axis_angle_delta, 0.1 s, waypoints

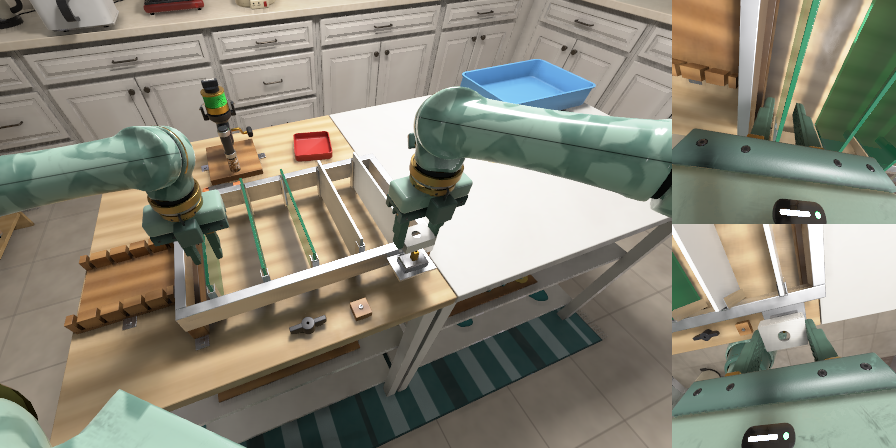R 492 -9 141, 1 1 -100, 64 -77 0, 55. L 363 336 102, 0 1 -100, 64 -77 -1, 27. Base. Camera 133 5 542, 63 23 -74, 33 -94 -1

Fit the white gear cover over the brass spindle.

right position: -0.1 0.0 0.0; rotation: -0.96 -0.28 -0.06 0.3; gripper: 4.5
left position: 0.0 0.0 -0.1; rotation: -0.65 -0.76 -0.02 0.3; gripper: 3.4
base: 0.0 0.0 0.0
